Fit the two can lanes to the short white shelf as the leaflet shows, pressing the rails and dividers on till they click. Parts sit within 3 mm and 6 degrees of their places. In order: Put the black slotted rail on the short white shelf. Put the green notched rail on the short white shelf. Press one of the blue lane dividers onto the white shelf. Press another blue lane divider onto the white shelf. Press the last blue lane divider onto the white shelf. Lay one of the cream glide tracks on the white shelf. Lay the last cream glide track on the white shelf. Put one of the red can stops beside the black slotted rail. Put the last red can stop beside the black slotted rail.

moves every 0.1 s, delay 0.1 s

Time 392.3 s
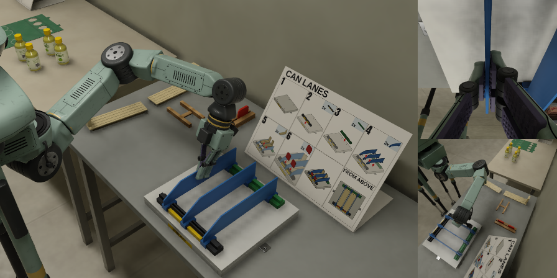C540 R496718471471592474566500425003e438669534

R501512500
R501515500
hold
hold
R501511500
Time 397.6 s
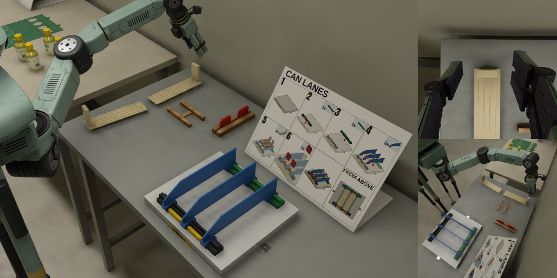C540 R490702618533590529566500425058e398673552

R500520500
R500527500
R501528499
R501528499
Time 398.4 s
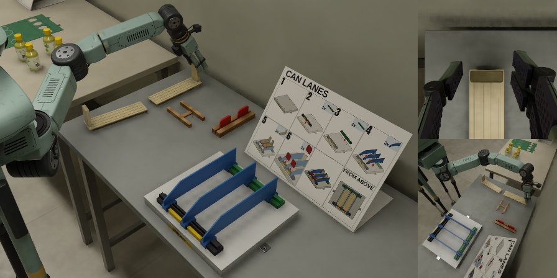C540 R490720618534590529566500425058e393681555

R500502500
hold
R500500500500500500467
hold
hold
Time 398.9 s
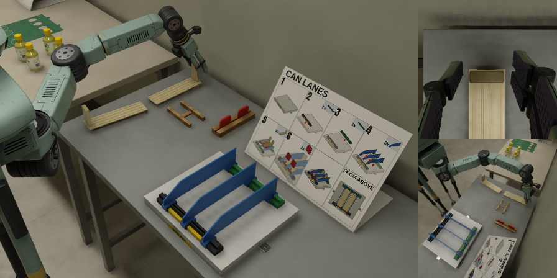C540 R490721618534590529566500425057e393682555

hold
hold
hold
hold
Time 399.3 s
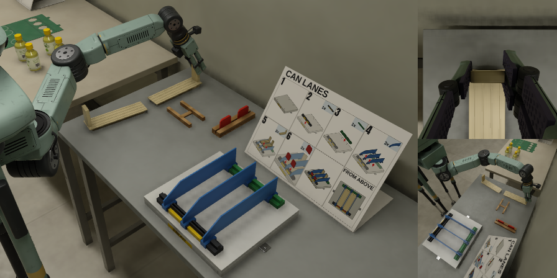C540 R490721618534590529566500425036e393682555

hold
hold
hold
R500486500
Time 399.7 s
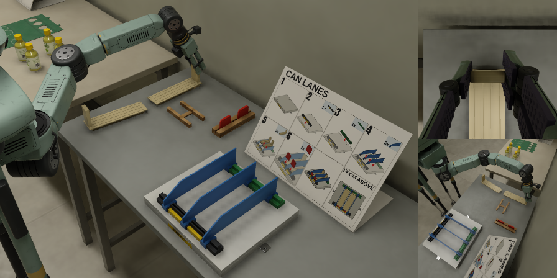C540 R490721618534590529566500425035e393682555

R501471499
R503456495
R506450491
R510448484
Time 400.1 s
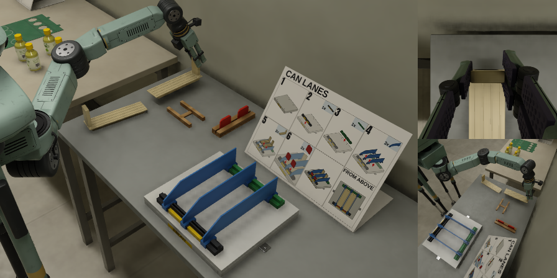C540 R491710617534590529566499425035e395677554

R514453478
R518460471
R522466465
R524472460e515486491
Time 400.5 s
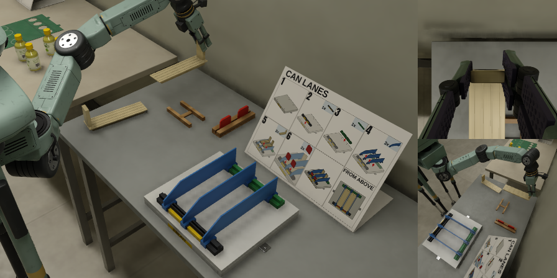C540 R496690608534590529566499425035e401666549

R525478456e516495494
R525485454e516498495
R525490452
R524494451
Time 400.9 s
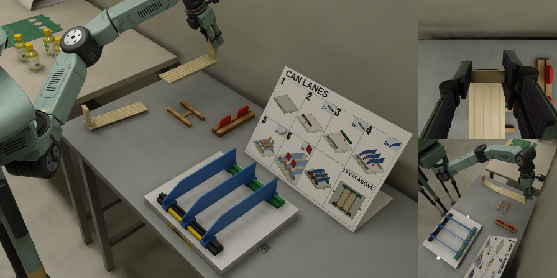C540 R507680590534590529566500425035e408663546

R523497450e518502496
R522499450e520505496
R521500450
R519499448
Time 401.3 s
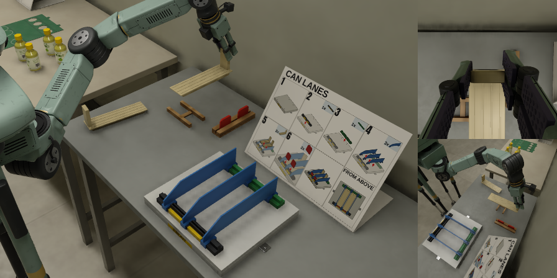C540 R516679569534589529566500425035e414662544

R519499446
R518500447
R516500449
R514500446
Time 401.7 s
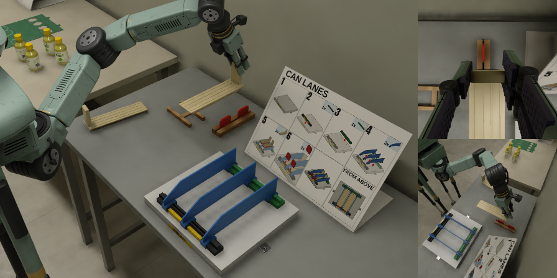C540 R524678546534589529566500425035e421660539

R513500446
R513499445
R511500447
R509501446e523497482
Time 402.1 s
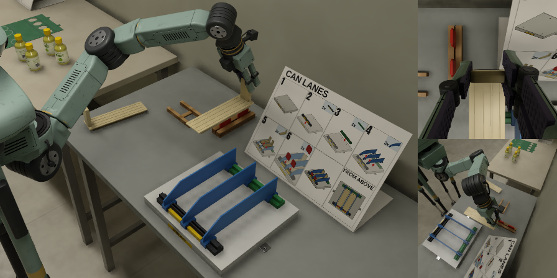C540 R530678523534589529566500425035e430656533

R508502446
R508504445
R506506445
R504509446
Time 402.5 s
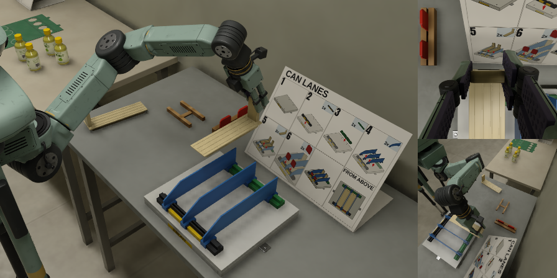C540 R534680500534589529566500425035e439655524

R503514448
R503520449
R502527454
R501535465
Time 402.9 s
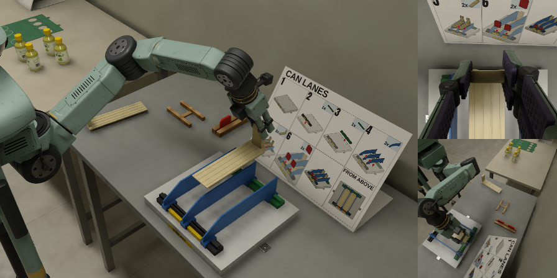C540 R535685477534589529566500425035e448655515

R500540476
R500534488
R500525495
R499514499
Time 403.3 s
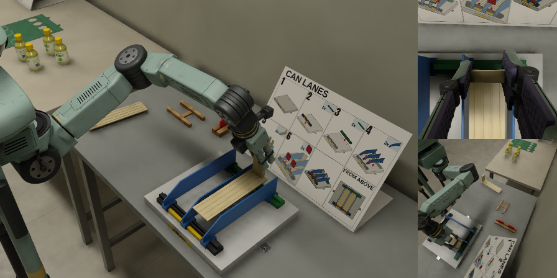C540 R535701466534589529566500425035e453660512

hold
hold
hold
R501502499504500502500
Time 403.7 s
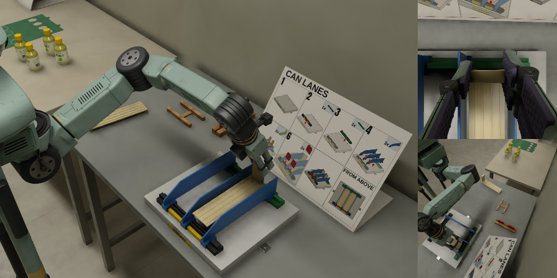C540 R535704466534590529566500425035e453661513

R502504497507500503500
R502506497507500502500
R500507498504500501500
R498507499502500500500
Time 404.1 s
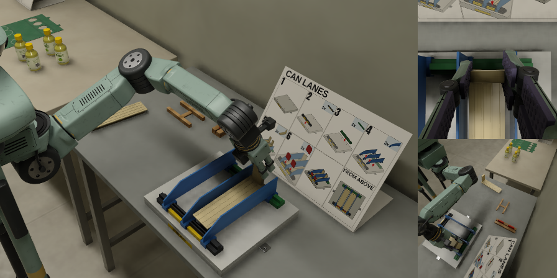C540 R536706465531588536565507425035e455661509

R498506498
R499506499
R500507500499499501500
R501507501498498503500
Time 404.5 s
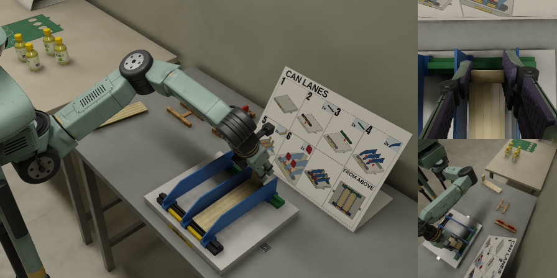C540 R535709464532587537566508425035e456661509

R502507501497498503500
R503505499497499502500
hold
R500501500497500498500
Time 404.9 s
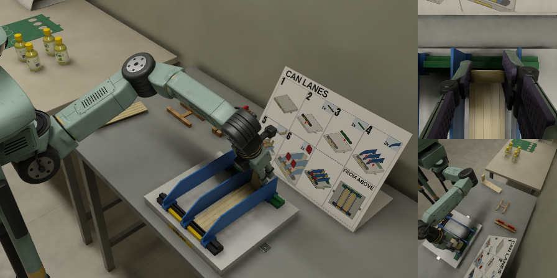C540 R536712465528589535566509426035e457664509

R499501502495500496500
R498502503495500496500
R497501502497500497500
R498501501
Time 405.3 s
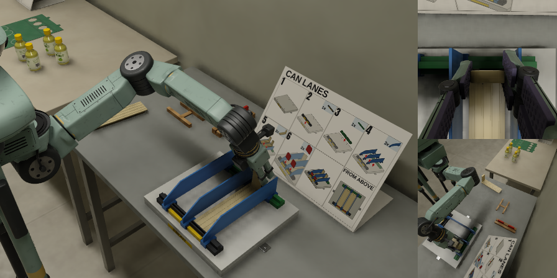C540 R536712465532590530566502425035e455664513

R499500501499500500500
hold
hold
hold
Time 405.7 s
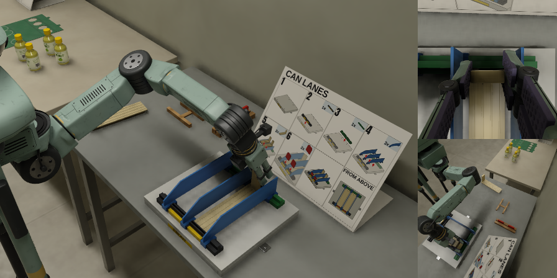C540 R535713465533590529566500425035e454665514

R500499500500500500510
R500499500500500500507
hold
hold
